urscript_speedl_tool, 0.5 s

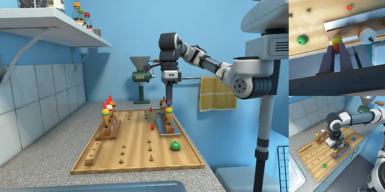R 91 157 699, -1 100 0, -2 0 100, 12. Base. Camera 299, -1 19 98, 100 3 0

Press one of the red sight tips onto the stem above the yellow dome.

speedl(in_tool([0.001, 0.002, -0.007, -0.03, 0.02, 0.00]), a=5)
rq_move(255)
set_base([0.000, 0.000, 0.000])
